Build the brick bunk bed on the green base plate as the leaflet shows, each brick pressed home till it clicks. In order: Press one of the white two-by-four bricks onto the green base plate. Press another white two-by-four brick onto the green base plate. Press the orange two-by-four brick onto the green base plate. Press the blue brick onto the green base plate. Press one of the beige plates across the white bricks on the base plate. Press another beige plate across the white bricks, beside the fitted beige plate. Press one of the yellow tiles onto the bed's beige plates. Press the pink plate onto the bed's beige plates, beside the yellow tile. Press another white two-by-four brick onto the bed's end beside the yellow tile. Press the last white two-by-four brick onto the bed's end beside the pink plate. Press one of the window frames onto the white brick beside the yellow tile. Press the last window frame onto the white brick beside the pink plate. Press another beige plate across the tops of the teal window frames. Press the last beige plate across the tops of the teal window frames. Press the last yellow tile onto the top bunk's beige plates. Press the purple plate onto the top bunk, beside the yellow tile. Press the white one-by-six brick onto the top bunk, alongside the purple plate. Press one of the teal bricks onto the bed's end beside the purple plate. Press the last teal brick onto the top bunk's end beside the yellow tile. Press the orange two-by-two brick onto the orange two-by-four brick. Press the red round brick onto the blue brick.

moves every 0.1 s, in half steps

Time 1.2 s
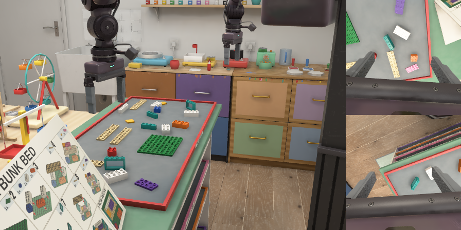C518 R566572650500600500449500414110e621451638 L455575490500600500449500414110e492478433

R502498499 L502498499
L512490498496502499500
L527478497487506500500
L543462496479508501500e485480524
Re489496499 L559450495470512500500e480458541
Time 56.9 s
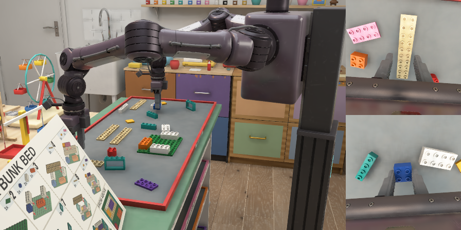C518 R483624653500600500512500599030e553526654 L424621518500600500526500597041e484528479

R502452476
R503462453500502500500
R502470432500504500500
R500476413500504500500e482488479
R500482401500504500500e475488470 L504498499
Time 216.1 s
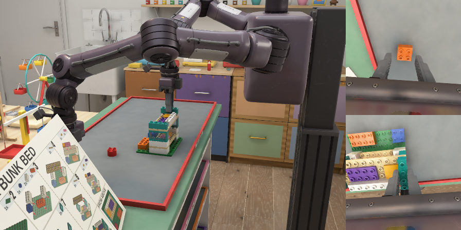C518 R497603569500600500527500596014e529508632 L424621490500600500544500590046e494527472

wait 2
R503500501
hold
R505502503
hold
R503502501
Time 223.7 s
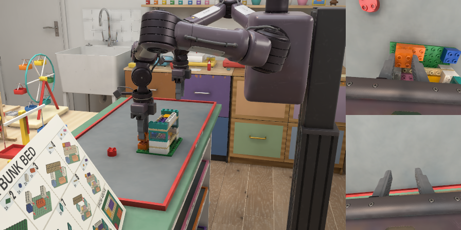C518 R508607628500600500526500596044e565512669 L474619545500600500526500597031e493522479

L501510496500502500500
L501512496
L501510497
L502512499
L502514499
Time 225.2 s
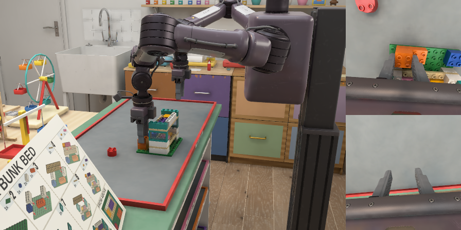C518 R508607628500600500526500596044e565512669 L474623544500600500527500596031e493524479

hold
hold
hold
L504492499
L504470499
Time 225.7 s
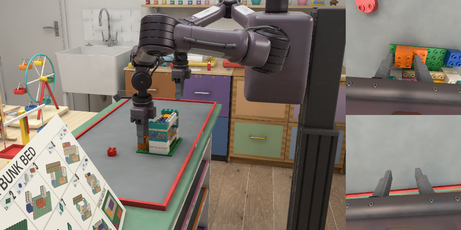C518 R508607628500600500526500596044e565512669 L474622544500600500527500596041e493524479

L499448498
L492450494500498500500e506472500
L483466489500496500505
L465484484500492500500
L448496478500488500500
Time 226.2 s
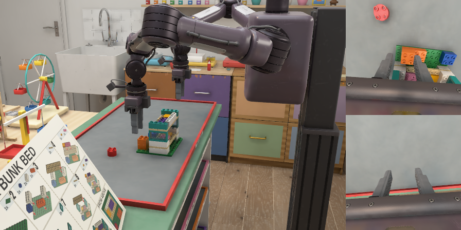C518 R508607628500600500526500596044e565512669 L468612542500600500522500598041e494519477

L435506471500486500500
L427514466500484500500
L432524468500486500500
L445530474500488500500
L460530482501492502500
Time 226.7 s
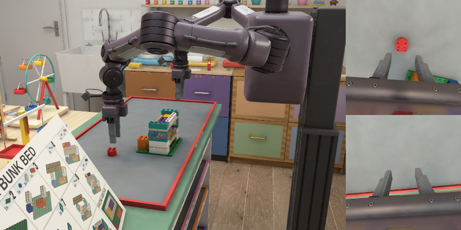C518 R508607628500600500526500596044e565512669 L450619534501600500509500600046e493523479

L477524487501494502500
L492512494
L499504498
hold
L502498499
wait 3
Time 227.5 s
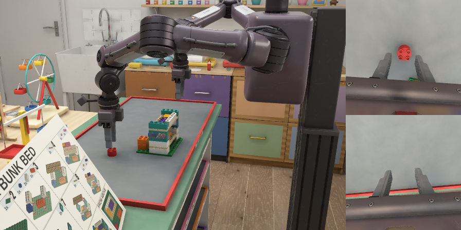C518 R508607628500600500526500596044e565512669 L448621533500600500507500600046e492525479

L503498501
hold
hold
hold
L504510499500498500500
L504522499500496500500
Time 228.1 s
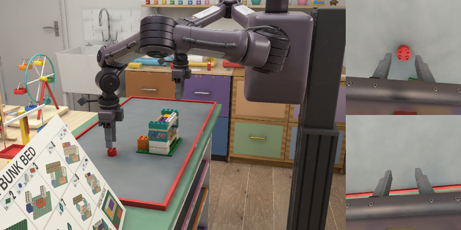C518 R508607628500600500526500596044e565512669 L448622533500600500507500600046e492525480

L502526499
L502526499
L502520499
L504512499
L503504497
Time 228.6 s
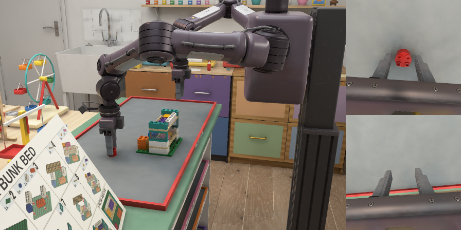C518 R508607628500600500526500596044e565512669 L448628534500600500506500600046e492529481

L501500497
hold
L502498499500500500475
hold
hold
hold
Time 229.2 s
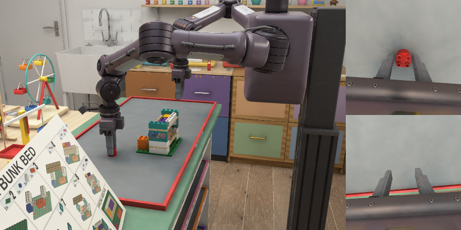C518 R508607628500600500526500596044e565512669 L448628534500600500506500600031e492529481

hold
hold
hold
L502486499
L504474499
L508464504
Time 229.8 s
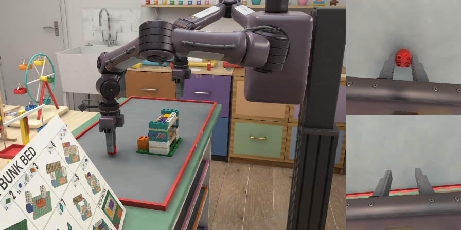C518 R508607628500600500526500596044e565512669 L448626534500600500505500600030e492527480

L515458512500502500500e503474508
L525454523500504500500
L536456536500506500500
L543460547500508500500
L550464553500510500500
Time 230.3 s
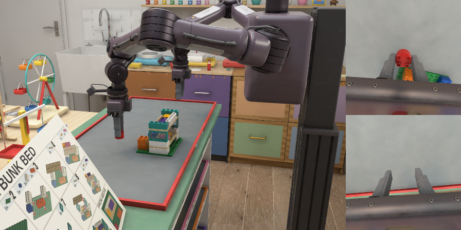C518 R508607628500600500526500596044e565512669 L455614542500600500510500600030e493521482

L555476555500510500500e501474535
L555488555500508500500e502474544
L553498556500510500500
L553506556499510498500
L555514555501508497500
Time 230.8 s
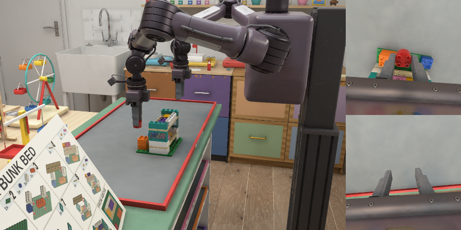C518 R508607628500600500526500596044e565512669 L470612558500600499519501598030e493517492

L552520552502508499500
L545522546503508501500
L538522538501508502500
L528520526
L518518515500502500500
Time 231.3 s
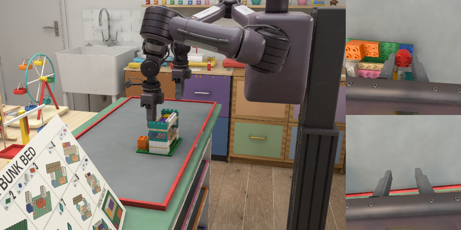C518 R508607628500600500526500596044e565512669 L481618571500600500526500597030e492521503

L508510506
hold
hold
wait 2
L501498496
hold
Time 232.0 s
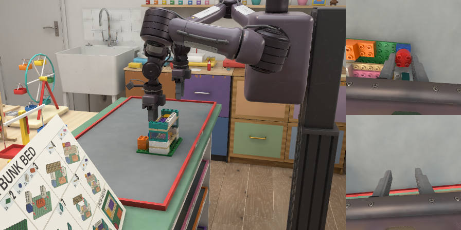C518 R508607628500600500526500596044e565512669 L482619571500600500526500597030e492522504

L501500496
hold
hold
hold
L501502497
L502506499
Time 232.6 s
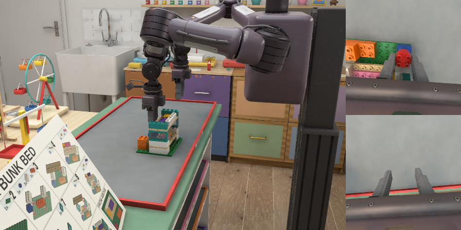C518 R508607628500600500526500596044e565512669 L482620571500600500526500597030e492522503

L502508499
L501510497
L501512497
L501512497
L501516497
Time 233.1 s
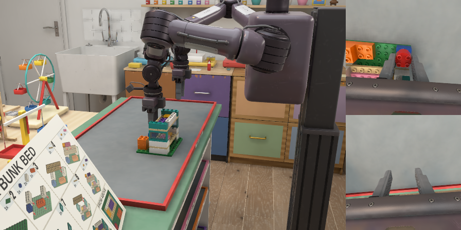C518 R508607628500600500526500596044e565512669 L482622571500600500526500596030e492523504

L501516497
L501514497
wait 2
L501508497
L501504497500502500510
L501502497
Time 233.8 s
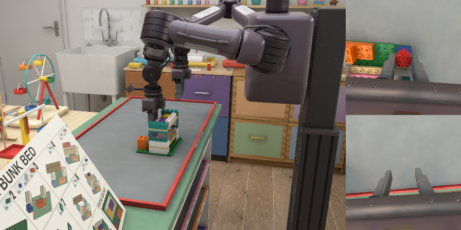C518 R508607628500600500526500596044e565512669 L482622571500600500527500596030e492523504

hold
hold
hold
hold
L501494497
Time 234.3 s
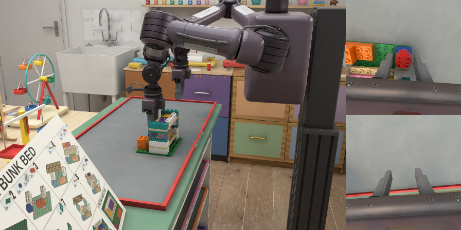C518 R508607628500600500526500596044e565512669 L482622571500600500527500596040e492524504

L501484497
L501472497
L501462497e504478501
L503454495e505474496
L500446487e506470485
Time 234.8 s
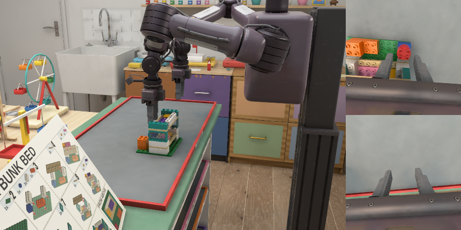C518 R508607628500600500526500596044e565512669 L481613571500600500527500596040e493519503

L496444476500500500530e509462476
L491446455e509460459
R501498497 L488448434e515454444
L484452417e521452430
L480458403e521466419
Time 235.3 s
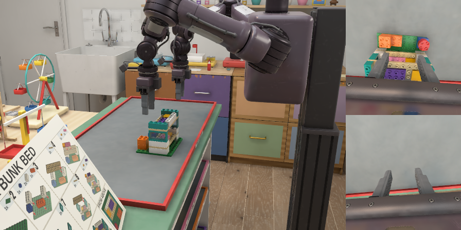C518 R508607628500600500526500596044e565512669 L478599554499600500527500596063e497506488

L479468400e520484415
L479480400e521494419
L479492400499500498500e523502425
L479500401e524508428
L480506399e527510432
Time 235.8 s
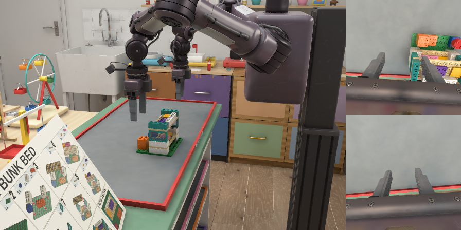C518 R508607628500600500526500596044e565512669 L472595526500600500527500596070e504505465

L480512399
L479518401
L478520404
L481522413
L486522429
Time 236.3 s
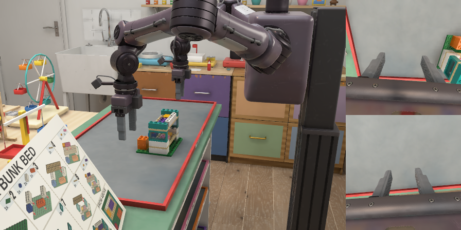C518 R508607628500600500526500596044e565512669 L466601501501600500527500596070e512511448

L492518450
L494514470
L500508487
L501502497
hold
hold
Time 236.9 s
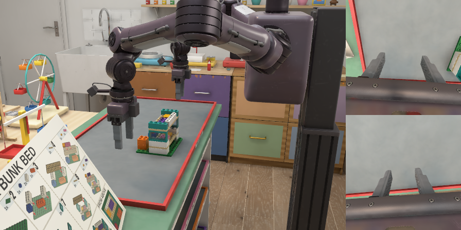C518 R508607628500600500526500596044e565512669 L465604495500600500527500596070e514513444

hold
hold
L503498501
L503498503
hold
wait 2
